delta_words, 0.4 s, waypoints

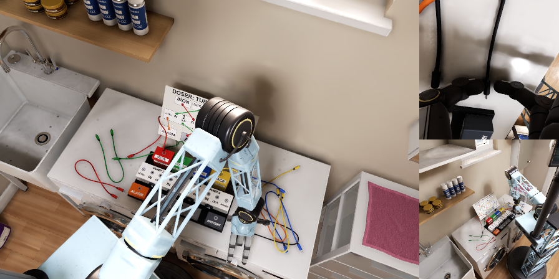R 193 1395 309, -3 99 -10, -12 -10 -99, 15, tips 0 -20 158, 30 124 157, 0 18 160, -30 124 157. Base. Camera 1401, 4 88 48, 100 -5 0

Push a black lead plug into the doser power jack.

R away 1 close 10t500505500i500500500m500494500r500500500 B500500500
